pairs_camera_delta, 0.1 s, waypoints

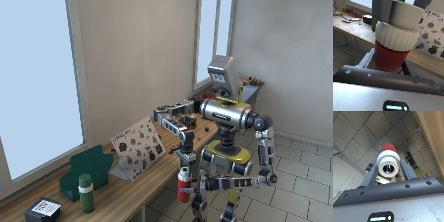R 97 311 1316, -1 93 38, -51 -33 79, 62. L 92 396 1352, -96 11 26, 20 -37 91, 69. Base. Camera 1010, 1 -93 -38

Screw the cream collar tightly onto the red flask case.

R: position x=+1 y=-1 z=+0 rotation rx=+0.2 ry=-14.0 rz=-5.7 | L: position x=+0 y=-1 z=-1 rotation rx=+0.0 ry=-0.5 rz=+0.0 grip=-10 | base forward=+0 left=+0 turn_left=+0.0
